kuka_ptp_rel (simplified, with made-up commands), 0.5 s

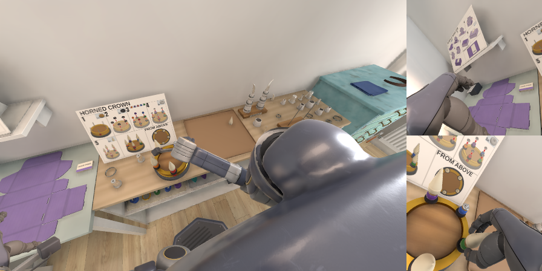R joints 59 20 -88 115 -12 -96 59, 430 -180 112, 0 1 -100, 87 -50 0, 28, tips 15 25 124, 24 67 125, 6 67 125, -10 43 56, -22 41 51. L joints -81 29 127 141 22 -66 -44, 400 329 264, 54 17 -83, -79 -24 -57, 96, tips 15 12 123, 21 -106 124, 4 -106 125, -13 -107 122, -28 -104 102. Torso joints 622. Base. Head -37 52. Camera 93 -46 697, 50 -37 -78, -60 -80 0

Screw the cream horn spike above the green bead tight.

R: PTP_REL {A1 8.79, A2 2.51, A3 -6.16, A4 2.01, A5 6.80, A6 6.31, A7 -8.88}
R: GRIP(30.8)
R: SET_index({index_x 0.0, index_y 0.9, index_z 0.1})
R: SET_middle({middle_x 0.0, middle_y 1.3, middle_z 0.0})
R: SET_ring({ring_x 0.4, ring_y -2.0, ring_z 7.3})
R: SET_little({little_x 0.2, little_y -1.2, little_z 5.8})
L: PTP_REL {A1 0.17, A2 -0.19, A3 -0.37, A4 0.18, A5 -0.25, A6 -0.24, A7 0.36}
SET_torso({t1 -1.2})
